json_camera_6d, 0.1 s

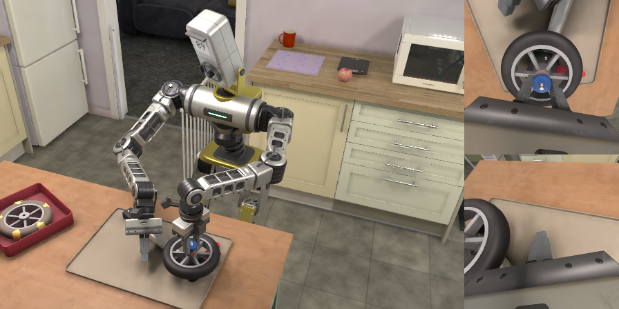R -268 320 1407, 6 98 -19, -99 3 -14, 0. L -122 274 1375, -4 82 57, 64 -41 65, 33. Base. Camera 1118, 4 -82 -56
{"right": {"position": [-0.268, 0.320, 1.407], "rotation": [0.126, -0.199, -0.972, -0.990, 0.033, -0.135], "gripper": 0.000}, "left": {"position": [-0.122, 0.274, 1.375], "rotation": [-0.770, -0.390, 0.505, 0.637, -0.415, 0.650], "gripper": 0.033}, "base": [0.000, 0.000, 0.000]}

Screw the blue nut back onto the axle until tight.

{"right": {"position": [-0.275, 0.290, 1.424], "rotation": [0.077, -0.162, -0.984, -0.997, 0.008, -0.079], "gripper": 0.000}, "left": {"position": [-0.122, 0.273, 1.376], "rotation": [-0.761, -0.395, 0.514, 0.647, -0.410, 0.643], "gripper": 0.000}, "base": [0.000, 0.000, 0.000]}
